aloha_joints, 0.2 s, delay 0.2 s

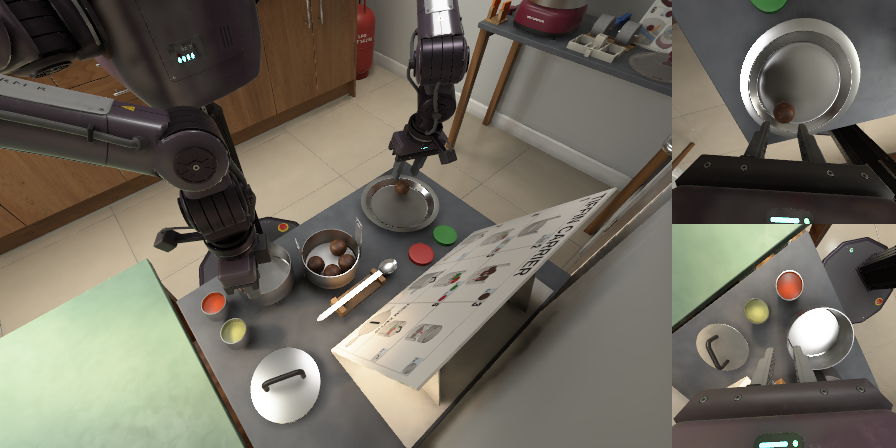R joints 117 39 -132 114 -60 9 105, 436 -187 111, 0 0 -100, -82 57 0, 26. L joints 106 43 -130 99 -67 15 -65, 441 254 71, -18 2 -98, -46 -89 7, 39. Torso joints 736. Camera 734 -273 612, -44 43 -78, 72 69 -3
[1.858, 0.745, -2.260, 1.735, -1.172, 0.260, -1.128, 0.35, 2.036, 0.675, -2.300, 1.984, -1.043, 0.162, 1.830, 0.24, 0.736]

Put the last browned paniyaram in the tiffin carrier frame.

[1.850, 0.737, -2.263, 1.727, -1.170, 0.260, -1.134, 0.35, 2.036, 0.675, -2.300, 1.985, -1.044, 0.162, 1.830, 0.24, 0.736]
